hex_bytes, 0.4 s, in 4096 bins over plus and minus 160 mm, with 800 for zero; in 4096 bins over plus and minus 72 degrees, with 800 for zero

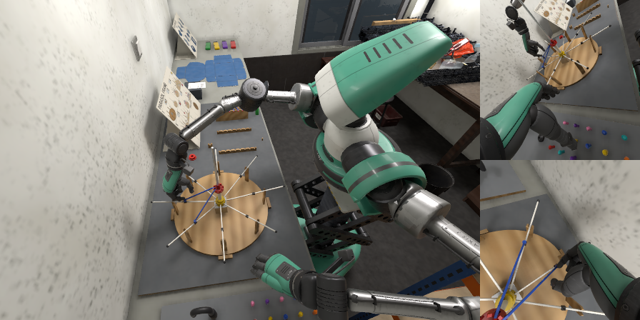R -214 692 480, 35 93 14, -77 37 -53, 14, tips 15 26 125, 16 66 125, 7 44 75, -10 40 66, -21 39 59. L 91 649 181, 0 100 -1, 68 0 -73, 96, tips 15 12 123, 21 -106 124, 4 -106 125, -12 -107 122, -28 -104 102. Base. Camera 826, -1 73 69, 100 2 0

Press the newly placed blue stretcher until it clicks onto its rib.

7E981E859800800800D83800800800800800800800800800800800800800800800800800800800800800000800800800800800800800800800800800800800800800800800800
